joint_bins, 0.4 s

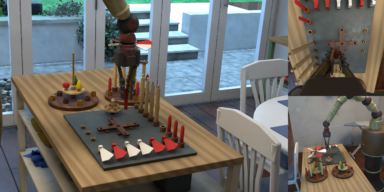R joints 11 42 18 85 0 34 90, 664 -127 955, 1 0 -100, -98 19 -1, 12. Torso joints 381. Base. Camera -308 -1543 1561, 56 75 -33, 81 -58 5

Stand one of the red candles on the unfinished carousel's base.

98 114 134 143 126 122 117 15 128 128 128 128
